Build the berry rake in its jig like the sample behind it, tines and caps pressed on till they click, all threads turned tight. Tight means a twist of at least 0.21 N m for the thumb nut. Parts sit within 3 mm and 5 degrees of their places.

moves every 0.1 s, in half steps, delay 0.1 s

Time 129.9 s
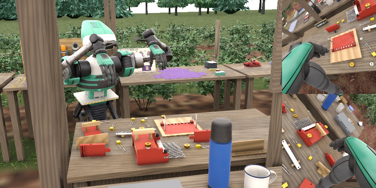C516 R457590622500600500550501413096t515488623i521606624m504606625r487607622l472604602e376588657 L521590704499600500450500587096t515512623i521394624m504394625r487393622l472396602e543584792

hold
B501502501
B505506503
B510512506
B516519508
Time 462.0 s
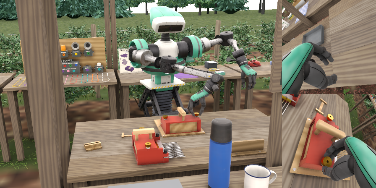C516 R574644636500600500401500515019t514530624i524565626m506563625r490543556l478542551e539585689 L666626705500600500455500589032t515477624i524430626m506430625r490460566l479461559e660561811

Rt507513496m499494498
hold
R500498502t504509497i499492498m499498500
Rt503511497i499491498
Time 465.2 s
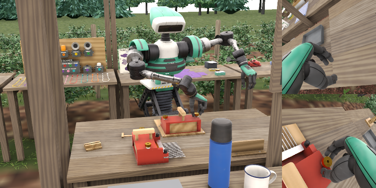C516 R573645635500600501569500572031t515524624i524570625m506569625r490540566l479539559e504588672 L666626705500600500455500589032t515477624i524430626m506430625r490460566l479461559e660561811

R500498500498448502500
R498498498496464502500
R498498500498472502500e603484545
R498498500498484502500e590486545
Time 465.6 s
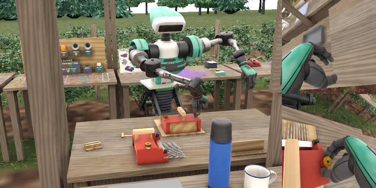C516 R573644635501600500538500593030t515524624i524570625m506569625r490540566l479539559e523585678 L666626705500600500455500589032t515477624i524430626m506430625r490460566l479461559e660561811

R501500506500494502500
hold
R498500500
hold
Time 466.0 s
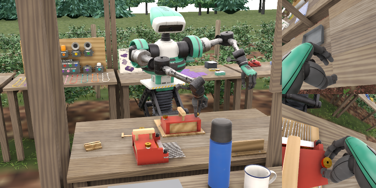C516 R573644636500600500535500594030t515524624i524570625m506569625r490540566l479539559e529585682 L666626705500600500455500589032t515477624i524430626m506430625r490460566l479461559e660561811

hold
R502498498t500501500m500499500
R502498498498500500500t500505500i500494500m500495500e478502487
Ri500490500e476502485
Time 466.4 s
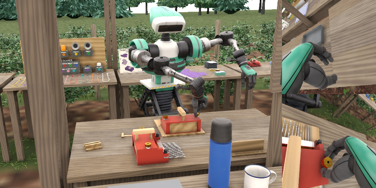C516 R573644635500600500535500594030t516525624i524570625m506569625r490540566l479539559e527585680 L666626705500600500455500589032t515477624i524430626m506430625r490460566l479461559e660561811

Rt499505500i500496500m500495500
Rt499504500i500501500m500501500
Rt500507498i499496499m500497499
Rt502519494i498488497m500491496r500500497l500500498
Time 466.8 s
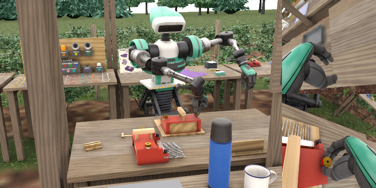C516 R573644635500600500535501594022t515529625i524566626m506566625r490540566l479539559e525585679 L666626705500600500455500589032t515477624i524430626m506430625r490460566l479461559e660561811

Rt503524491i498484496m499486495
Rr500500497l501500497
Rt503524491i497485495r500500497
Rr500500497l501501498
R500500498500506500500r500500497l500500498
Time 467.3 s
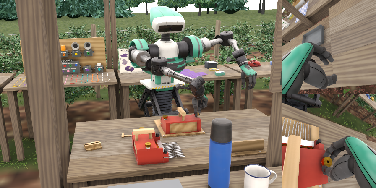C516 R573644635500600500535500594018t515531624i524564626m505563625r490540562l479539556e525585679 L666626705500600500455500589032t515477624i524430626m506430625r490460566l479461559e660561811

R500500498500520500500r500500497l500500498
R500500500498530500500t503526489i498484494m501488494l500500498
R498500500498550498500t502530487i497482493m500486493r500501497l500501498
R500498500500572498500t504533485i497481493m500484493l500501498
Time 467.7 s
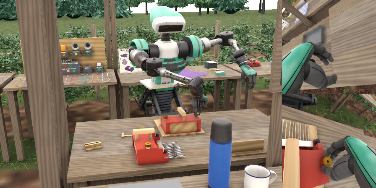C516 R573644635499600499553501585018t515531624i525563625m506563624r490540559l479540553e510586673 L666626705500600500455500589032t515477624i524430626m506430625r490460566l479461559e660561811

R498498500500590498500i496481493l500501498e362508479
R500498500500604498500r499501499
R500498500500612498500r499501499l500501499
R500498500499610496500e396480507
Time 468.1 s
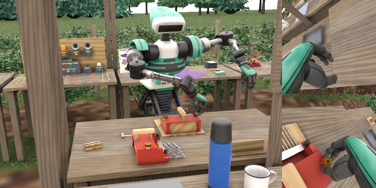C516 R573644635498600499591502542017t515531624i525563625m505563625r490541557l478541552e484587671 L666626705500600500455500589032t515477624i524430626m506430625r490460566l479461559e660561811

R500498500499600496500
R500498502500592498500t504533485r500502499
R502498502502586498500
R502500502502584498500e492466499
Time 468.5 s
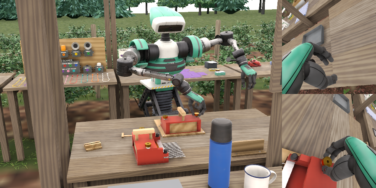C516 R573644636499600499597501477017t515531624i525563625m505563625r490542556l478542551e473581672 L666626705500600500455500589032t515477624i524430626m506430625r490460566l479461559e660561811

R500500502502586500500
R502498500500592500500
R502500500500598500500
R502500500500608500500e557506491
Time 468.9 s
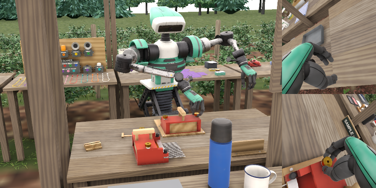C516 R573644636500600500567500426017t514531624i525563625m505563625r490543556l478542551e476578671 L666626705500600500455500589032t515477624i524430626m506430625r490460566l479461559e660561811

R502500500500616500500
R502498500500620502500e598510493
R502498500500622502500
R500498498500622502500e614516508
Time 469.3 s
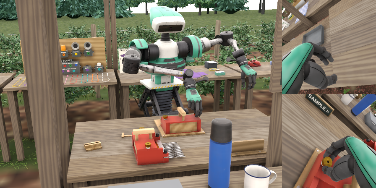C516 R573644636501600500496500400017t514531624i525563625m505563625r490543556l478542551e492581670 L666626705500600500455500589032t515477624i524430626m506430625r490460566l479461559e660561811

R500498498502622502500t507533485m500485493
R500498498502622502500
R500498498502622502500
R500498498502620502500t507532486e608516543
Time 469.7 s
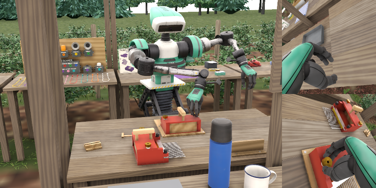C516 R573644636501600499424500435017t514531624i525562625m505563625r490543556l478542551e514586675 L666626705500600500455500589032t515477624i524430626m506430625r490460566l479461559e660561811

R500500500502614502500e607492549
R500498500502594502500
R500498500502572500500
R500500502502544500500
